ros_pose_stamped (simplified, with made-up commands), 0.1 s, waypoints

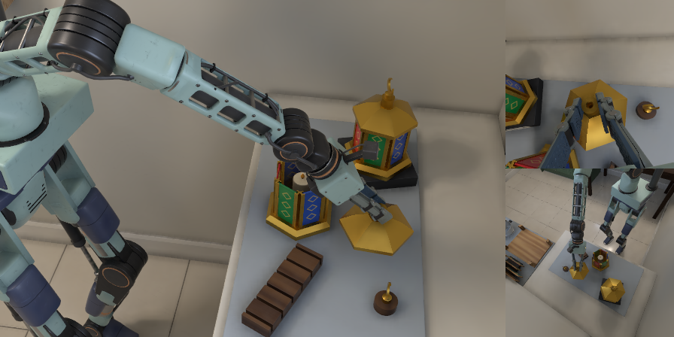R 730 159 157, 52 37 -77, 58 -82 0, 25. Base. Camera 836 -681 1073, -28 65 -71, 92 40 0
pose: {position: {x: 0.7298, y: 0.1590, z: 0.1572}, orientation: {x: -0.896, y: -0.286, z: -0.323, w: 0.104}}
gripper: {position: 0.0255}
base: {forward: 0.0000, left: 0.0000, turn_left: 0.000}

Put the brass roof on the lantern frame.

pose: {position: {x: 0.6771, y: 0.1797, z: 0.2072}, orientation: {x: -0.919, y: -0.210, z: -0.325, w: 0.076}}
gripper: {position: 0.0174}
base: {forward: -0.0002, left: 0.0004, turn_left: 0.000}
